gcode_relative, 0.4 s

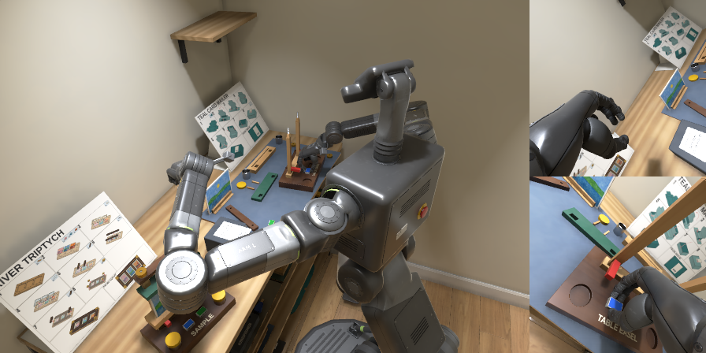R 498 -304 894, 2 -4 -100, 90 43 0, 14, tips 15 33 124, 24 62 125, 6 63 125, -10 43 56, -22 41 51. L 457 291 1176, 26 -5 -97, -94 20 -26, 24, tips 15 -27 124, 24 -66 125, 6 -66 125, -10 -41 66, -22 -40 59. Base. Camera -373 719 1860, 60 -53 -59, -70 -71 -7

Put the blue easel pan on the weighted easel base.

T1 G91 G1 X-0.3 Y-0.1 Z0.1 A0.0 B0.0 C0.0 S20.0
T1 M100 (thumb) -1.5 -11.0 2.3
T1 M100 (index) 0.7 7.8 1.6
T1 M100 (middle) 0.1 7.2 1.7
T2 G91 G1 X-0.3 Y-0.2 Z0.2 A0.0 B0.0 C0.0 S24.0
